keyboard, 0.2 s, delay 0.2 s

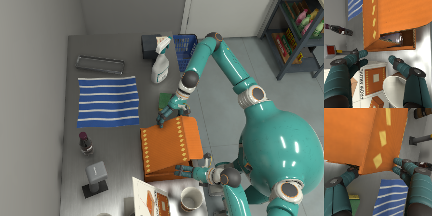R 108 1184 656, -35 81 -47, -76 -54 -36, 71, tips 0 -46 145, 12 42 146, -12 42 146. L 168 1149 413, -58 74 33, 79 61 2, 47, tips 0 33 145, 12 -31 146, -12 -31 146. Base. Camera 1307, 6 85 53, 100 -7 0

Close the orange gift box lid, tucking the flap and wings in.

R> a2 f2 w1 x1 thumb 0 2 0 L> d15 r23 w4 k1 q3 l12 x1
